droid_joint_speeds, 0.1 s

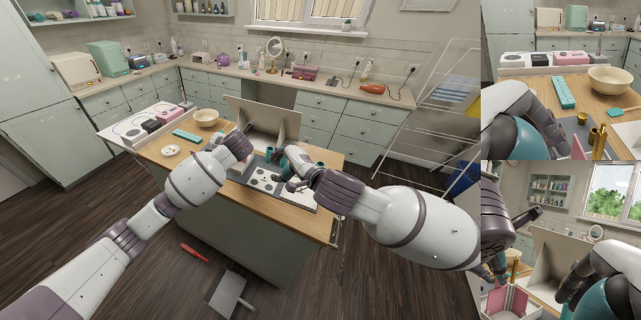R joints 42 59 -49 140 8 -61 84, 570 -124 203, 43 37 -83, 90 -7 43, 50, tips 22 23 153, 30 93 155, 6 94 154. L joints 50 19 -47 105 -9 -101 112, 763 59 137, 53 -21 -82, -46 -89 -7, 11, tips 21 -42 153, 30 -74 155, 6 -73 154. Torso joints 553. Base. Head 0 43. Camera 132 -1 648, 73 0 -68, 0 -100 0

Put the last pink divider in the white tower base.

[-0.01, 0.02, 0.00, -0.01, 0.00, 0.03, 0.01, 0.57, 0.000, 0.000, 0.000, 0.000, 0.000, 0.000, 0.000, 0.000, 0.000, 0.11, 0.32, -0.07, 0.07, 0.39, 0.34, -0.50, 0.91, 0.000, 0.000, 0.000, 0.000, 0.000, 0.000, 0.000, 0.000, 0.000, 0.002, 0.000, 0.000, 0.00, 0.00, 0.00]
